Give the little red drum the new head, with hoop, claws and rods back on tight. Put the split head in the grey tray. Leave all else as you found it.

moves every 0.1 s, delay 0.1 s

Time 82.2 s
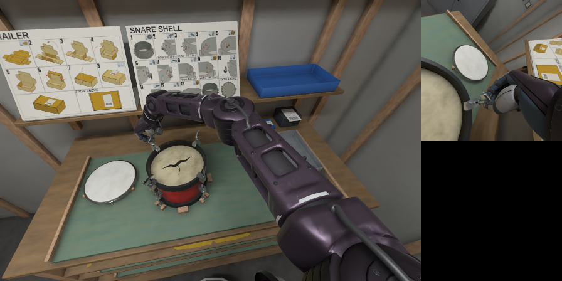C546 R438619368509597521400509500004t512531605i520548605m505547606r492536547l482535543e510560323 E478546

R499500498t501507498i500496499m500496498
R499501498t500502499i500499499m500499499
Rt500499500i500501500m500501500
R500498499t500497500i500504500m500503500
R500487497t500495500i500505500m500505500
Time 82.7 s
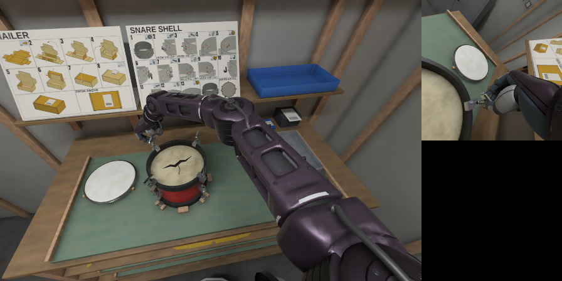C546 R438620368509597520400509500007t512530605i520549605m505548606r492536547l482535543e510561323 E478546

R500477493500502500500t500495500i500505500m500506500r500500501l500500502
R503478478498510502500i500502500m500504500r500498505l500499502
R507488461495518504500t500499500l500498505e530466506
R511496448494522506500r500499503l500499503e528462504
R513500442492524506500r500500502e525469501
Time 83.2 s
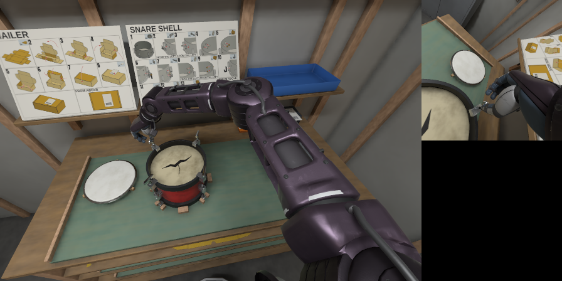C546 R440612357508598516402506517017t512525605i520554605m505554606r492534552l482533546e518550325 E478546

R511501441492525506500r500500502l500500501e521487501
R510502443492525506500e516503502
R509501449493523506500m500499500r500500502l501499503e512508502
R507501457494519505500r500500502e504507501
R505508470496513503500e500511501
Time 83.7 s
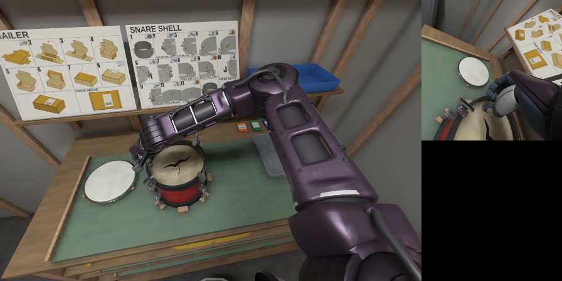C546 R446612330501600502416500554016t512525605i520554605m505554606r492534554l482533549e528544326 E478546

R502515482498508501500
R500518492
R499517497499501500500
R499510499
hold
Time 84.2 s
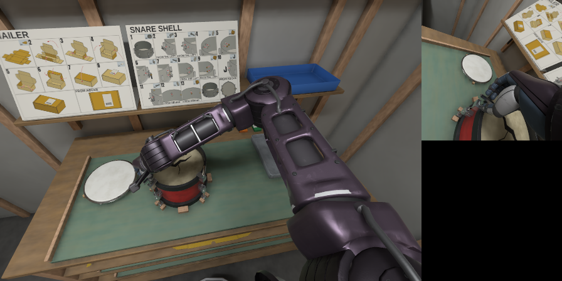C546 R447620324499600499422500562016t512525605i520554605m505553606r492534556l482532550e527551326 E478546

hold
hold
Rt500506500i500495500m500494500
hold
R500500499t500506500i500495500m500494500
Rt500506500i500495500m500494500
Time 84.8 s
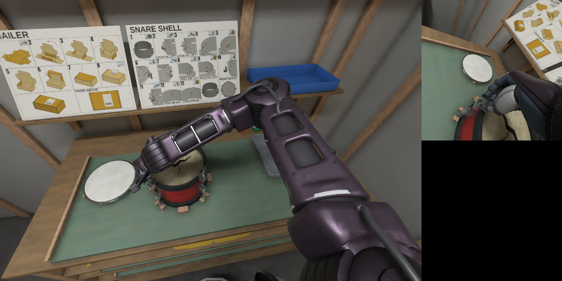C546 R447620324499600499422500562007t512530605i520550605m505549606r492534556l482532550e527552326 E478546

Rt500501500i500494500m500499500
Rt501505498i499498499m500497498
Rt501510496i498496497m500495496r500500498l500500498
Rt501511496m500494497
Ri499496498r500500497l501500498
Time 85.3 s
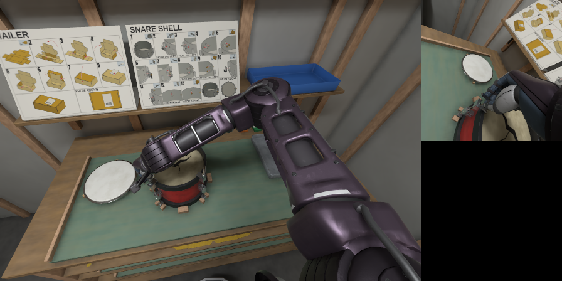C546 R447620324499600499422500562004t513531605i520548605m505548605r492534555l482532549e527552326 E478546

Rt501509497l501501498
Rr500500498
Rr500500498l500500498
R499499498500496500500
R499499498500488500500r500500498l500500498
R499498499500482500500
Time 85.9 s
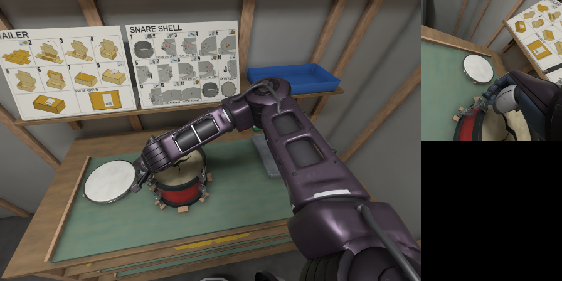C546 R447620324499600499419500559004t513532604i520549605m505548606r492534551l483533546e527552326 E478546

R500498499500480500500r500500498l500501498
R500497499500479500500e502485499
R499498498500479500500t500509497r500501498
R499498498500479500500
R499497498500479500500
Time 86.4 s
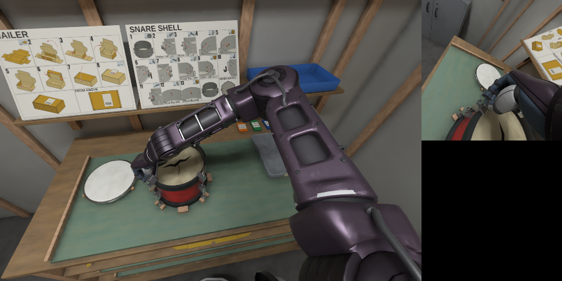C546 R447619324500600499404500527004t513531604i520549605m505547606r492534548l482534544e529546326 E478546

R499497498502483499500e494488498
R498498498504490498500r499501499l500501499
R498500496505495496500e495501500
R497500495506498495500
R497500495506499496500
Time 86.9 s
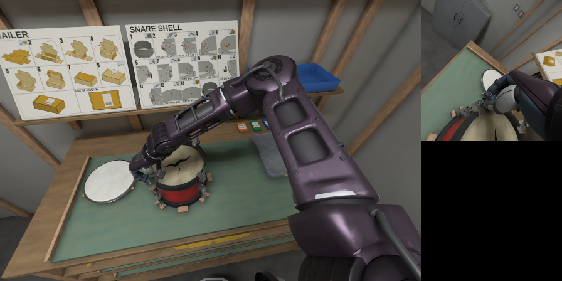C546 R446619323504600504400503506004t513531604i520549605m505548606r491535547l482535543e527541325 E478546

hold
hold
hold
R500501498t500507498i500497499m500496498
Rt500502499i500499499m500499499
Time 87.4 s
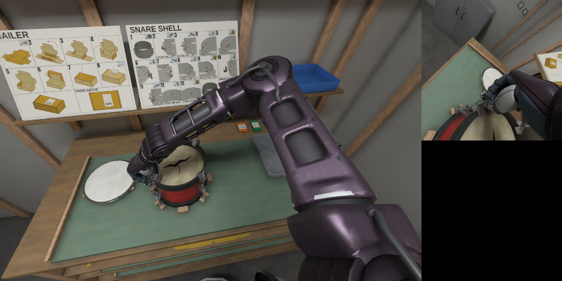C546 R446619323506599508400506506004t513531604i520549605m505548606r491535547l482535543e525541325 E478546

R499501498t500499500i500501500m500501500
R499499499t500497500i500503500m500503500
R499490499t500495500i500505500m500505500
R499481499t500495500i500505501m500506500r500500503l500500502
R500477498i500502501m500503500r500499503l500499502
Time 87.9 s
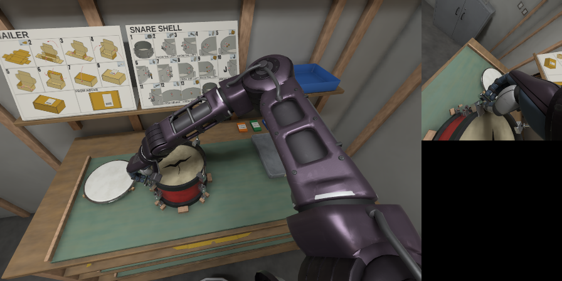C546 R446617323506599508400506506012t512527605i520552605m506552606r491535547l482535543e525541325 E478546

R500479498r500499506l500498505
R499487498l500499503
Rr500499504
R499499498l501500501
Rr500500502l501500501
hold
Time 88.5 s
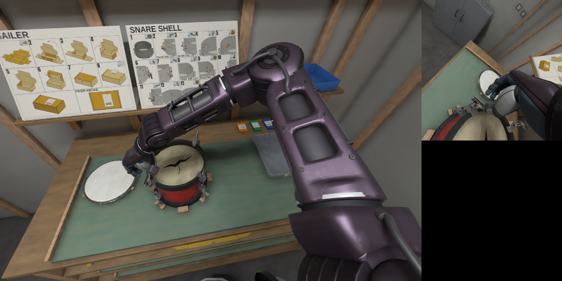C546 R446610323506599508400506506017t512525605i520553606m506554606r492534554l482533548e526536324 E478546

Rt500499500i500502500l500500501
Rt500492502i500511502m500506501r500499504l500500502
Rt500479502i499523502m499517502r500501521l502496510
R499500499t500470500i498530499m498529501r498523542l499507532
Rt500473497i498524496m498529499r497549542l496534540
Rm498520497r497550525l492553527
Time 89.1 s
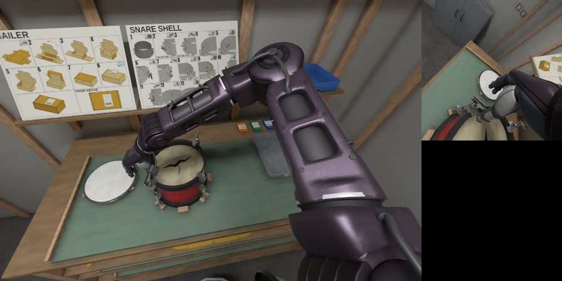C546 R446610323506599508400506506064t512502606i519580607m505576608r490542589l483532571e526536324 E478546

Rm499509498r500531506l494543508
Rr501515498l499522497
Rr501508498l501509496
R500497498l501506497e498495499
R500491499r500503500l500505497e498489499
